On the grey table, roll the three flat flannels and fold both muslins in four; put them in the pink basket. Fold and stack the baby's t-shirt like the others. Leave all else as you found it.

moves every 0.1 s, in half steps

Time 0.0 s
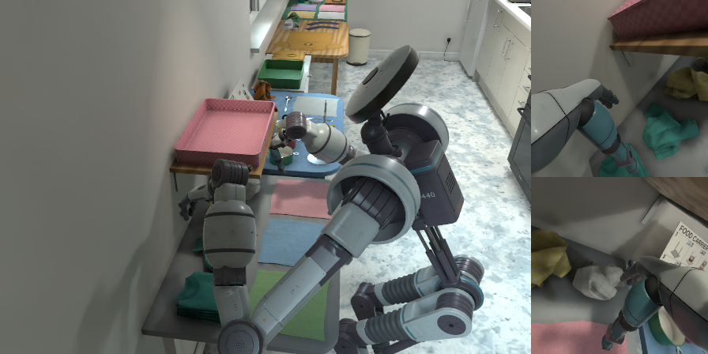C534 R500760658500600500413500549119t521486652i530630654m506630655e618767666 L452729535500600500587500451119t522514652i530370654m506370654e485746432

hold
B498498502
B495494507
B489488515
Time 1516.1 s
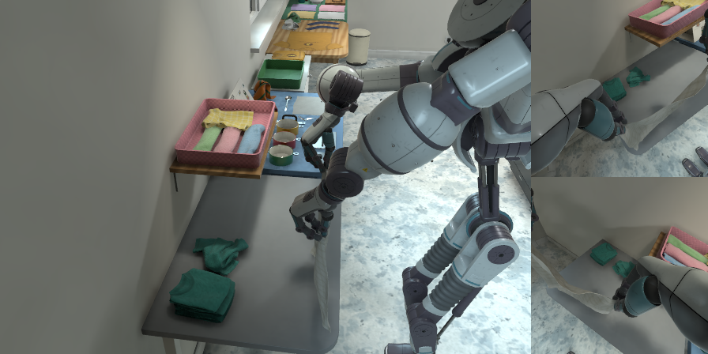C534 R545692553524595481403523495000t520550654i529564655m506559653e569671674 L534692476528595512592477469000t521451653i531438655m506440654e612551425

R492528503498500506500 L492528501500500506500
R490528503499500508500 L488526503501500508500
R486530505501500508500 L488528503503500508500
R484528503501500508500 L484526501503500508500
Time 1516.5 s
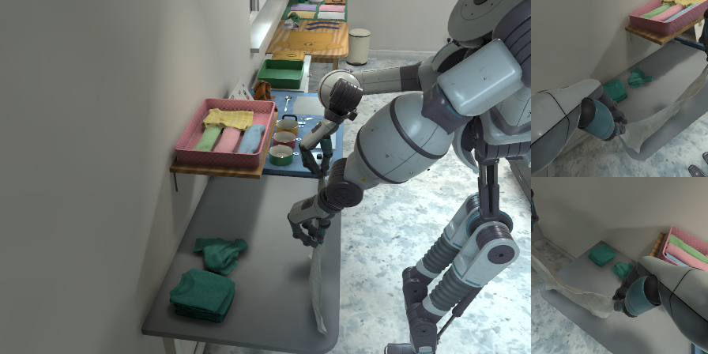C534 R542698554519596481402519495000t520550654i529564655m506559653e572674676 L532697476524596513593481468000t521451653i531438655m506440654e607554425

R482526501501500508500 L484526499503500508500
R482526501501500508500 L482528501501500508500
R482526503501500508500 L482528503501500508500
R482526505501500508500 L482526505501500508500
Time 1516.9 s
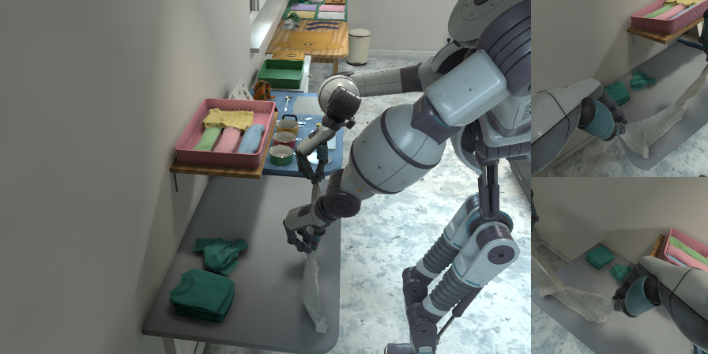C534 R539703554514597481401513495000t520550654i529564655m506559653e574677677 L528703476519597514594487468000t521451653i531438655m506440654e601557425

R482526505501500508500 L482526503503500508500
R484526503499500510500 L482526501503500508500
R484528501499500510500 L482528501503500508500
R480528501501500510500e509508507 L480528503503500510500
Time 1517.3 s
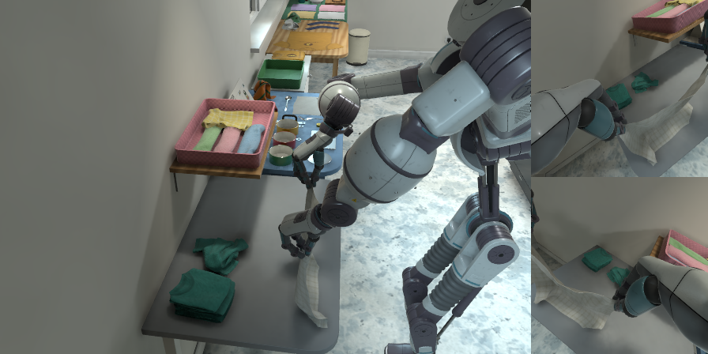C534 R535709555508598481400507495000t520550654i529563655m506559653e577680678 L524708477514598516594492468000t521451653i531438655m506440654e595560425

R478528504501500510500 L478528504501500510500
R476528506501500510500 L476528504501500510500
R476528506501500510500 L476526504501502510500
R474528504501500510500 L476526504503502512500e477528490
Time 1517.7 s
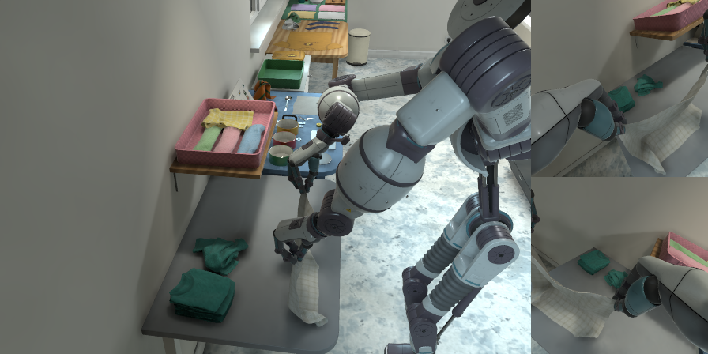C534 R530714556502598482400501494000t520550654i529563655m506559653e578682679 L519714478507598516594498467000t520451653i531439655m506440654e589564426

R476526502501500510500 L476528502503500512500e475532490
R476526504501500510500 L478530502503500510500e474530494
R476528504501498510500 L476528504503500510500e472530498
R476530506501498510500 L476528506501500510500e474532496
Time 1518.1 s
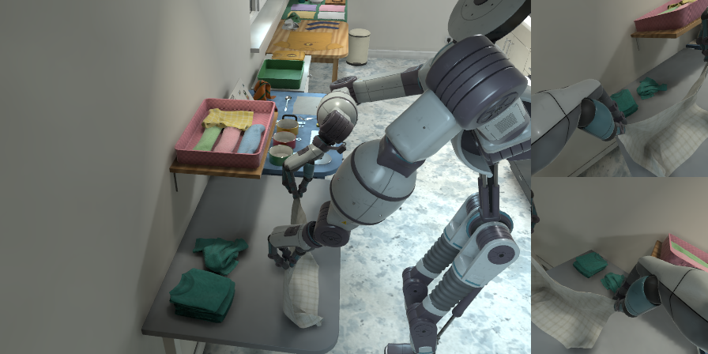C534 R525720556496598483400494494000t520550654i529563655m506559653e580684679 L514720478500598518594506467000t520451653i531439655m506440654e583571424

R474528504501500512500 L474526504501500510500e476532496
R476526504501500512500 L476528504503502512500e474534496
R478530502501500510500 L476530502503502512500e476534494
R476526504501500510500 L476528502503500510500e478534494
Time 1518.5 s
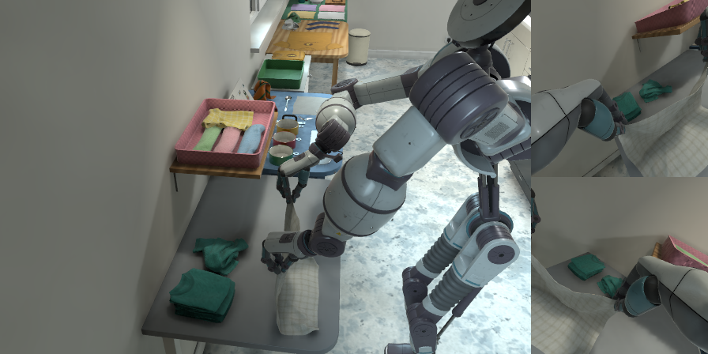C534 R519725557488598484401487493000t519550654i529563655m506559653e582687680 L509725479493598519593513466000t520451653i531439655m506441654e578577424

R476530504501500510500 L476528504501500510500e478538494
R474528506501500512500 L476528504501500510500e478536496
R476528504501500512500 L476528504503500510500e478534498
R476528504501500510500 L476528502503500510500e480538495
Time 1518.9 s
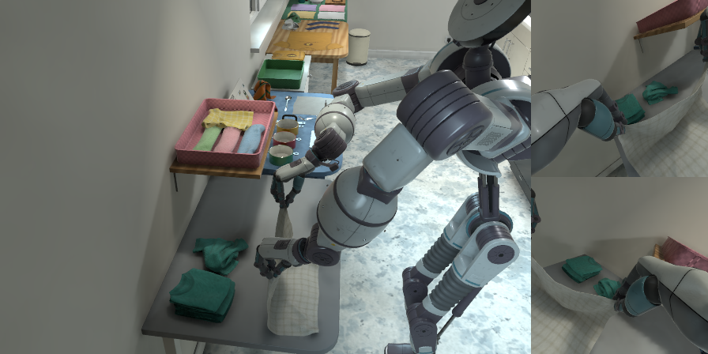C534 R514731558481597485402480493000t519550654i529563655m506559653e584690680 L503731480487597520592519466000t520451653i531439654m506441654e573585423

R476528504501500510500 L476528504503500512500e481538493
R476526504501500512500 L476526504501500512500e481540493
R478530504501500510500 L478530504501500512500e479542493
R476526504501498512500e506510500 L476526504503500512500e482540495
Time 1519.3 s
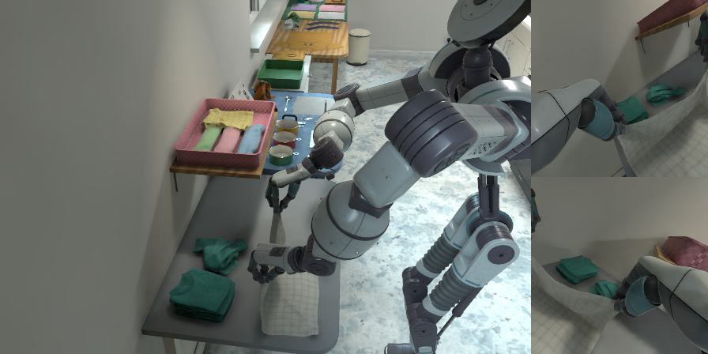C534 R508736558474596485404473493000t519550654i529563655m506559653e585693679 L498736481480596521590527466000t520451653i531439654m507441654e570592422

R478534504501500510500e510518495 L478534504503500510500e480544497
R474528504501500512500 L474526504503500510500
R474526504501500510500 L474526504501500510500
R478534506501500510500 L480534501501500510500
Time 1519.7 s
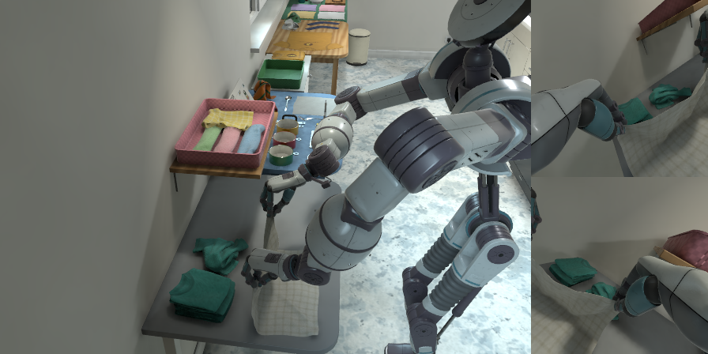C534 R503743559468594486406467492000t519550654i529563655m506559653e587696678 L493742481474594522588533466000t520451653i531439654m507441654e566601422

R478528504501500510500 L478528502501500510500
R486516503 L484516501503500508500
L494506500
R500500500
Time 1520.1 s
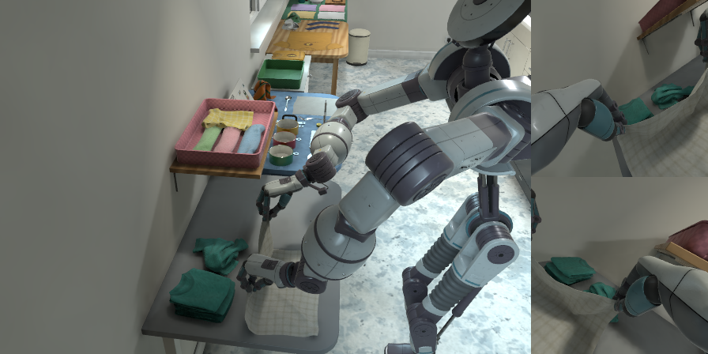C534 R500746560464592487408463492000t519550654i529563655m506559653e588698677 L489746481469592523587537467000t520451653i531439654m507441654e564606422

hold
hold
hold
hold
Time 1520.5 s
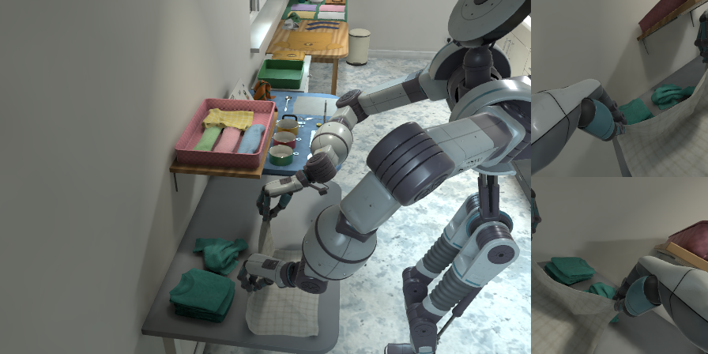C534 R500746559464592487408463492000t519550654i529563655m506559653e588699677 L490746482469592523586538467000t520451653i531439654m507441654e564606422

hold
hold
hold
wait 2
Le509508487
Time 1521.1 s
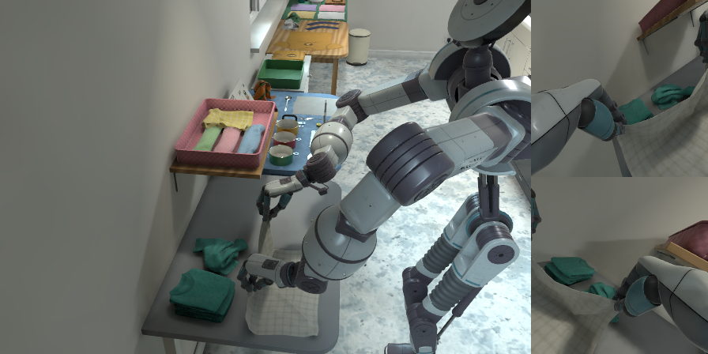C534 R500746559464592487408463492000t519550654i529563655m506559653e588699677 L490746482469592523586537467000t520451653i531439654m507441654e564606422

Le530522464
Le546540445
Le556546438
Le556552440
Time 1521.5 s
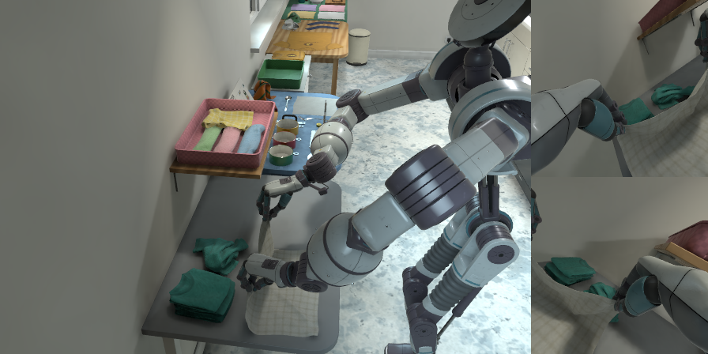C534 R500747559464592487407463492000t519550654i529563655m506559653e588698677 L490746482469592523587537466000t520451653i531439654m507441654e571613413

Le554552446
L498496500e547548457
R500502502 Le545548461
Le544548465
